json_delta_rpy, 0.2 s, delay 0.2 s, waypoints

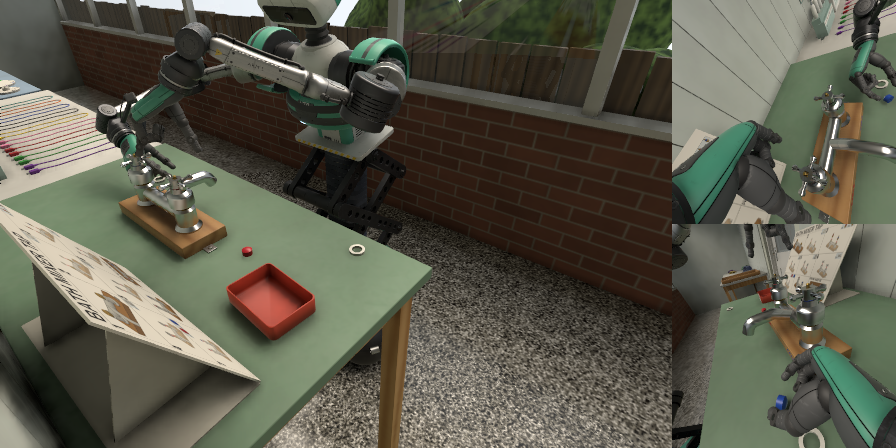R 511 -178 897, -56 47 -68, 64 77 0, 25, tips 15 19 124, 15 75 126, 6 43 74, -10 40 66, -21 39 59. L 617 90 1067, 0 0 -100, -71 70 0, 70, tips 16 12 123, 15 -102 125, 6 -43 74, -10 -40 66, -21 -39 60. Base. Camera 943 839 1380, -61 -56 -56, -66 75 -4

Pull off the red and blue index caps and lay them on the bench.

{"right": {"position": {"x": -1.0, "y": 0.6, "z": -29.2}, "rotation": {"roll": 0.4, "pitch": 0.4, "yaw": 0.1}, "grip": 0.27, "thumb": {"thumb_x": 0.1, "thumb_y": -0.2, "thumb_z": 0.0}, "index": {"index_x": -0.1, "index_y": 0.0, "index_z": 0.0}, "middle": {"middle_x": -0.1, "middle_y": -0.1, "middle_z": 0.0}, "ring": {"ring_x": -0.2, "ring_y": -0.1, "ring_z": -0.5}, "little": {"little_x": 0.3, "little_y": 0.0, "little_z": 0.0}}, "left": {"position": {"x": -0.1, "y": -0.3, "z": -0.6}, "thumb": {"thumb_x": 0.0, "thumb_y": -0.2, "thumb_z": 0.1}, "index": {"index_x": 0.1, "index_y": -3.7, "index_z": -1.6}, "middle": {"middle_x": 0.0, "middle_y": -0.6, "middle_z": 0.6}, "ring": {"ring_x": 0.0, "ring_y": -0.1, "ring_z": -0.1}, "little": {"little_x": -0.3, "little_y": 0.4, "little_z": 0.8}}, "base": {"forward": 0.2, "left": -0.3, "turn_left": 0.0}}
